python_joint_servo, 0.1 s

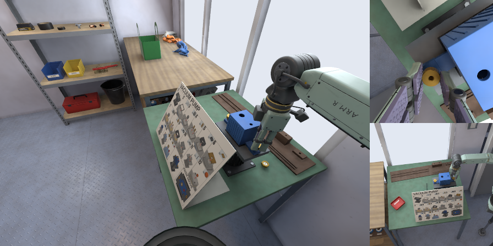R joints 96 111 -76 112 -66 95 121, 573 -245 198, 0 0 -100, 98 -20 0, 24. Torso joints 609. Base. Head 0 42. Camera 239 0 585, 74 0 -67, 0 -100 0
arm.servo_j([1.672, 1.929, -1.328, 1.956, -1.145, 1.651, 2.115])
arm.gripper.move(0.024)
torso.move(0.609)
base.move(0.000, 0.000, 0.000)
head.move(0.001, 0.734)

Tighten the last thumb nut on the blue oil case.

arm.servo_j([1.671, 1.930, -1.329, 1.954, -1.145, 1.650, 2.121])
arm.gripper.move(0.000)
